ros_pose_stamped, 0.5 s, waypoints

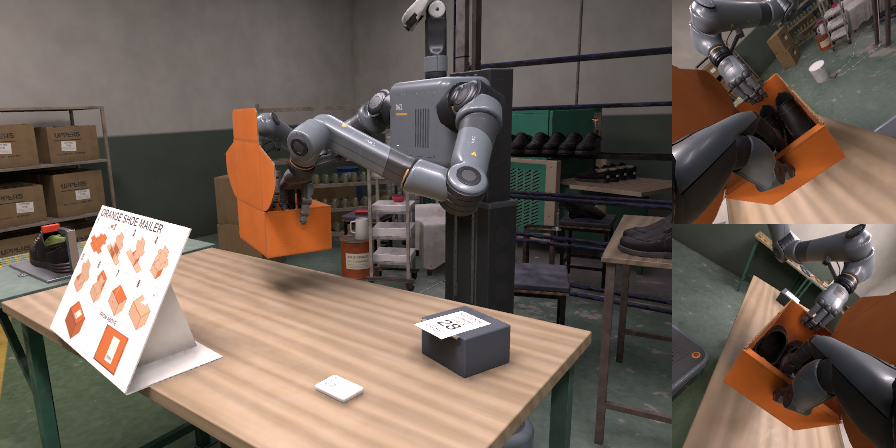R 512 -160 993, 0 1 -100, -1 100 1, 4, tips 17 36 123, 24 56 125, 6 57 125, -13 56 121. L 514 84 988, 0 -1 -100, 1 100 -1, 4, tips 17 -36 123, 24 -56 125, 6 -56 125, -13 -56 121. Base. Camera 982 1286 1239, -41 -89 -21, -90 43 -4
right_pose: {position: {x: 0.5122, y: -0.1599, z: 0.9926}, orientation: {x: 0.007, y: -1.000, z: -0.005, w: 0.002}}
right_gripper: {position: 0.0039}
right_thumb: {thumb_x: 0.0169, thumb_y: 0.0359, thumb_z: 0.1234}
right_index: {index_x: 0.0243, index_y: 0.0560, index_z: 0.1250}
right_middle: {middle_x: 0.0056, middle_y: 0.0566, middle_z: 0.1248}
right_ring: {ring_x: -0.0134, ring_y: 0.0559, ring_z: 0.1215}
left_pose: {position: {x: 0.5137, y: 0.0837, z: 0.9883}, orientation: {x: -0.003, y: -1.000, z: 0.007, w: 0.000}}
left_gripper: {position: 0.0037}
left_thumb: {thumb_x: 0.0169, thumb_y: -0.0356, thumb_z: 0.1233}
left_index: {index_x: 0.0243, index_y: -0.0558, index_z: 0.1247}
left_middle: {middle_x: 0.0056, middle_y: -0.0559, middle_z: 0.1247}
left_ring: {ring_x: -0.0134, ring_y: -0.0565, ring_z: 0.1208}
base: {forward: 0.0000, left: 0.0000, turn_left: 0.000}

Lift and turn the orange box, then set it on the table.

right_pose: {position: {x: 0.5143, y: -0.1493, z: 0.9596}, orientation: {x: 0.007, y: -1.000, z: -0.005, w: 0.002}}
right_gripper: {position: 0.0000}
right_thumb: {thumb_x: 0.0210, thumb_y: 0.0611, thumb_z: 0.1132}
right_index: {index_x: 0.0223, index_y: 0.0363, index_z: 0.1161}
right_middle: {middle_x: 0.0056, middle_y: 0.0508, middle_z: 0.1223}
right_ring: {ring_x: -0.0134, ring_y: 0.0493, ring_z: 0.1188}
left_pose: {position: {x: 0.5163, y: 0.0934, z: 0.9550}, orientation: {x: -0.001, y: -1.000, z: 0.004, w: 0.001}}
left_gripper: {position: 0.0000}
left_thumb: {thumb_x: 0.0209, thumb_y: -0.0598, thumb_z: 0.1133}
left_index: {index_x: 0.0233, index_y: -0.0408, index_z: 0.1177}
left_middle: {middle_x: 0.0056, middle_y: -0.0421, middle_z: 0.1170}
left_ring: {ring_x: -0.0135, ring_y: -0.0521, ring_z: 0.1192}
base: {forward: -0.0001, left: 0.0000, turn_left: 0.000}
